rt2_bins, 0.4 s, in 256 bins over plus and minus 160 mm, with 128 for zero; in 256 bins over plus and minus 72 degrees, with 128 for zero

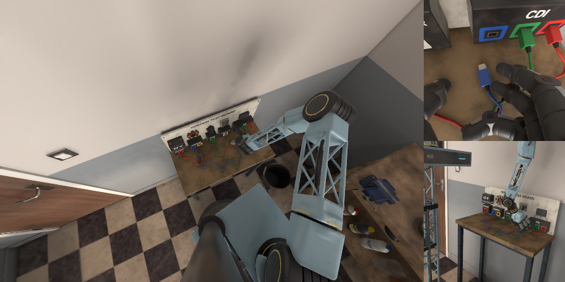R 441 548 31, 35 43 -83, 89 -43 15, 60, tips 0 -80 171, 30 11 178, 0 3 174, -30 -25 119. Base. Head 56 66. Camera -27 253 1132, 23 34 -91, 83 -56 0

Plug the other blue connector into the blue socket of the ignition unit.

0 133 128 135 130 133 140 143 128 127 128 128 128 128 128 128 128 128 128 128 128 128 128 128 128
